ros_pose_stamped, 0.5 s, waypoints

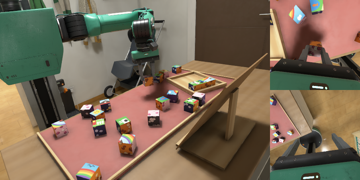R 515 -199 330, 0 0 -100, 0 -100 0, 110. L 405 451 99, 6 -1 -100, -27 -96 -1, 39. Base. Camera 1077 72 385, -83 38 -41, 46 88 -11
right_pose: {position: {x: 0.5149, y: -0.1991, z: 0.3302}, orientation: {x: 1.000, y: 0.000, z: -0.001, w: 0.001}}
right_gripper: {position: 0.1100}
left_pose: {position: {x: 0.4050, y: 0.4510, z: 0.0994}, orientation: {x: -0.990, y: 0.135, z: -0.028, w: 0.001}}
left_gripper: {position: 0.0392}
base: {forward: 0.0000, left: 0.0000, turn_left: 0.000}

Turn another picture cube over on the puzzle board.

right_pose: {position: {x: 0.5140, y: -0.1987, z: 0.3306}, orientation: {x: 1.000, y: 0.000, z: -0.001, w: 0.000}}
left_pose: {position: {x: 0.4135, y: 0.4491, z: 0.1043}, orientation: {x: -0.928, y: 0.124, z: -0.349, w: -0.045}}
left_gripper: {position: 0.0349}
